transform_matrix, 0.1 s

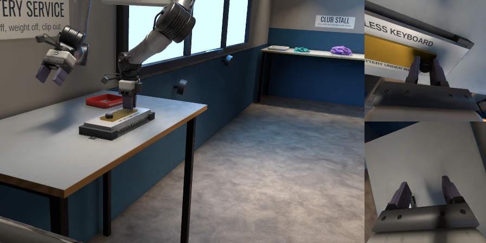R 438 -159 192, 63 -14 -76, -22 -97 0, 70. L 187 28 68, 0 0 -100, -100 -2 0, 25. Base. Camera 1587 646 442, -93 -26 -27, -29 96 5
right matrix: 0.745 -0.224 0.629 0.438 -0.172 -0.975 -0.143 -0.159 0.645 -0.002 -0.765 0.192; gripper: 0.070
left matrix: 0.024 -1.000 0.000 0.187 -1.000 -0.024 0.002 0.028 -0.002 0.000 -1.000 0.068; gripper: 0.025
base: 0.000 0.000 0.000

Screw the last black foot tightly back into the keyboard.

right matrix: 0.745 -0.224 0.628 0.437 -0.172 -0.975 -0.143 -0.160 0.644 -0.001 -0.765 0.192
left matrix: 0.024 -1.000 -0.002 0.185 -1.000 -0.024 0.001 0.027 -0.001 0.002 -1.000 0.067; gripper: 0.036
